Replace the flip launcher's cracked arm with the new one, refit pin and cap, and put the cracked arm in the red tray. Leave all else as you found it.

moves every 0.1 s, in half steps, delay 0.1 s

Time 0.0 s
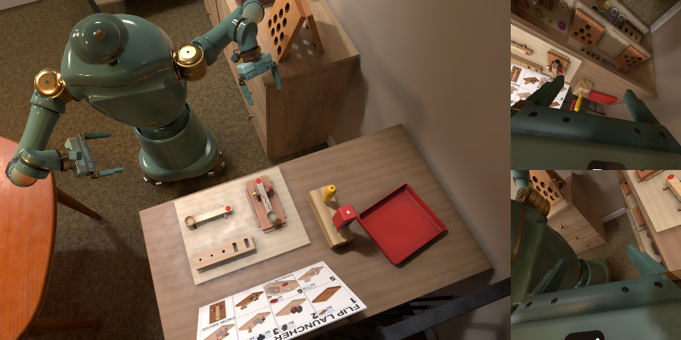C566 R385722370566559547535531412110e298738361 L505723420530579447581508559110e493712514

hold
R500496502 L500496502
R500488502e492480505 L498488502e491474511
R498476504e489464509 L498478502e485454517
R496466504498500500500e487450513 L498468504498500500500e490442519
R498460502e489444517 L498460504e493436517
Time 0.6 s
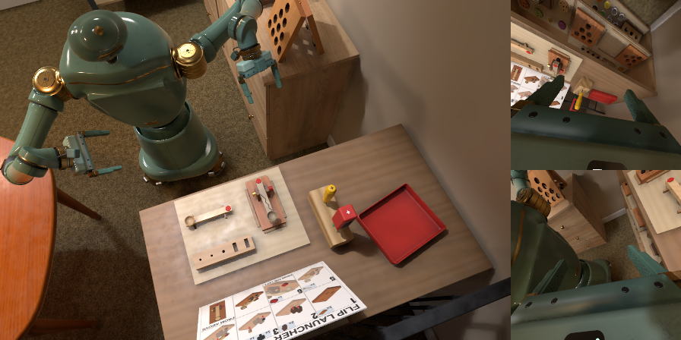C566 R385718370565560547535531411110e297732362 L505719421530579447581508558110e491704516

R500450502e492436519 L500450504e497428514
R500444504e493432517 L500442502e499424510
R500444502e493434515 L500442500e501428508
R500454500e495444514 L500454500e503440508
R498458500e495448516 L498458500e503448508
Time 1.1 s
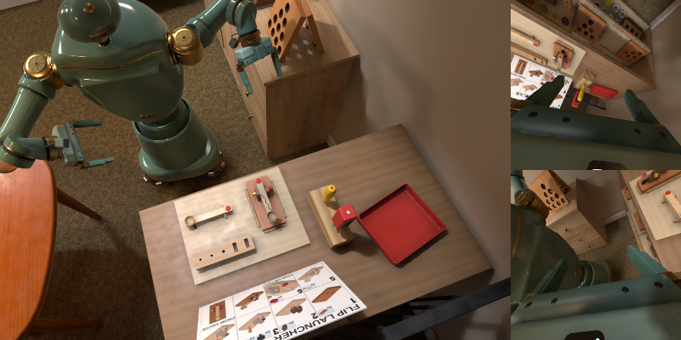C566 R385704371565560546535530411110e295715366 L505706421530579447581509559110e491685519

R498460502e495452516 L498460502e504450506
R500456502e497448516 L500458502e504448506
R500456500e499446516 L500456500e504444506
R500456500e497446516 L500456500e504444506
R500456500e497448514 L498456500e504446504
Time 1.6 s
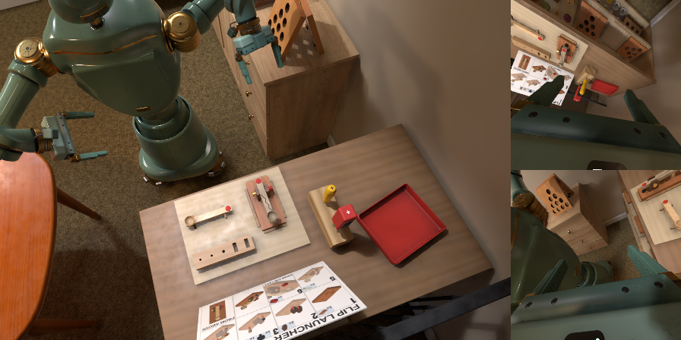C566 R385693371565560547535531411110e295701370 L505695421530579447581509558110e492671520

R500458500e499450514 L498458500e504450504
R500460500e499452514 L500460500e504450504
R500462502e497452514 L500460500e504450504
R500458502e499450514 L500458500e504450504
R498456500e499450512 L500456500e504448502
